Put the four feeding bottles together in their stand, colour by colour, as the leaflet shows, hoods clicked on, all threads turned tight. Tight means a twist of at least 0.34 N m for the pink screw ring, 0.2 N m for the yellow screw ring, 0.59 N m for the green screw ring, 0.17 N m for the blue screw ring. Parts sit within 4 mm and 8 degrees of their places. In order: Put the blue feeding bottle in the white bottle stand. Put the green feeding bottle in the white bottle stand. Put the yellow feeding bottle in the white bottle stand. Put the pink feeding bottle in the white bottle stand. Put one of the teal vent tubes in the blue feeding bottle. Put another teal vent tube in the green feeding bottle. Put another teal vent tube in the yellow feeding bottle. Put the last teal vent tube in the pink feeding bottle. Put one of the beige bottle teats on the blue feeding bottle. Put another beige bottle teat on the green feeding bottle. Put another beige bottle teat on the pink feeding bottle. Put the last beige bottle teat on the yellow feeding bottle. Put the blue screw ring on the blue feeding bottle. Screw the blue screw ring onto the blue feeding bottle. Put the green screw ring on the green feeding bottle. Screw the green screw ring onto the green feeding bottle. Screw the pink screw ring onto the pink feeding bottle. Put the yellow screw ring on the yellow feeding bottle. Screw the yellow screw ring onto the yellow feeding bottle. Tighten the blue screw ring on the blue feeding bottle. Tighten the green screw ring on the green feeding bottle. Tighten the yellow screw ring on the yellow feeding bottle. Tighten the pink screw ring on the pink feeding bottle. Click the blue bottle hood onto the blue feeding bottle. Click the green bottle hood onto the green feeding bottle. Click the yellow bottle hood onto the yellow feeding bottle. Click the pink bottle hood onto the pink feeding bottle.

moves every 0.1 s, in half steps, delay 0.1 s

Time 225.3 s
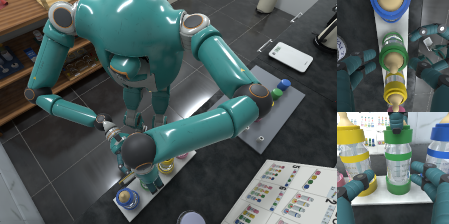C559 R481665291568508428427500431060t500460646i512538647m488538646e371651360 L488644278500600500431500572056t500537645i512465647m488464647e555590310

R563504559 L500462500502392500500
R550500548 L500458500500392500500
R532500530 L500460502500394500500
R516500514 L502466502502394500500
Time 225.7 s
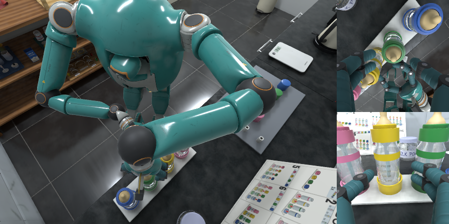C559 R493665303568509427427500431061t500460646i512538647m488538646e380656360 L489635278500600500401500489056t500537645i512465647m488464647e555584311

L506472504502390500500
L512480510502390500500e512478508
L516488514500392500500e520478512
L522494520500394500500
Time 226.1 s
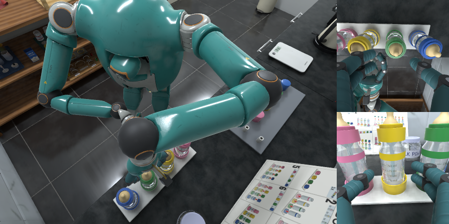C559 R493665303568509428427500431061t500460646i512538647m488538646e380656360 L491630280500600500440500420056t500537645i512465647m488464647e557579312

L526496524502392500500
L532502528502392500500
R500500500 L534504530502392500500
L534508530502392502500
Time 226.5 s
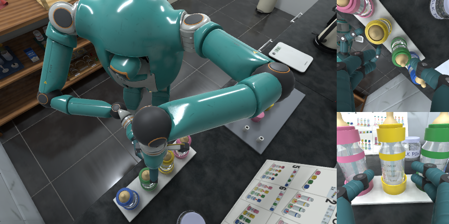C559 R493665303568509428427500431061t500460646i512538647m488538646e380656360 L497630285500600500508500400056t500537645i512465647m488464647e562578315

L530512528500392500500e534490522
L524514522502392500500e528488520
L518516518502394500500e518492514
L516518514502400500500e518498512
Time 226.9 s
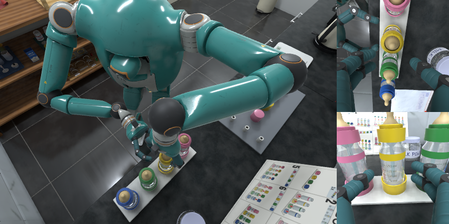C559 R493665303568509428427500431061t500460646i512538647m488538646e380656360 L503633291500600500579500438056t500537645i512465647m488464647e570576320

L512516508500410500500e512500508
L506510506502436500500e504496504
L502504504500460502500e502494504
L502504502500480500500
